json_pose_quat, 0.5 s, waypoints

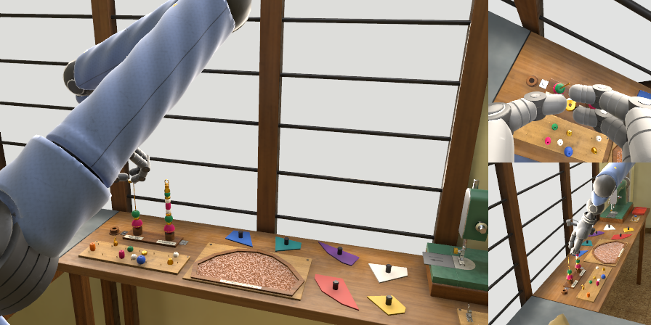R 760 -58 1004, 46 -3 -89, 29 -94 18, 4, tips 0 -15 159, 15 8 159, -15 15 161. Camera -345 -691 1493, 91 24 -33, 25 -97 1
{"arm": {"position": [0.760, -0.058, 1.004], "rotation": [0.054, 0.958, 0.163, 0.229], "gripper": 0.004, "thumb": [0.000, -0.015, 0.159], "index": [0.015, 0.008, 0.159], "middle": [-0.015, 0.015, 0.161]}}

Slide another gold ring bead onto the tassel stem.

{"arm": {"position": [0.787, -0.050, 1.003], "rotation": [-0.002, 0.962, 0.149, 0.227], "gripper": 0.000, "thumb": [0.000, -0.012, 0.157], "index": [0.015, 0.009, 0.159], "middle": [-0.015, 0.011, 0.158]}}
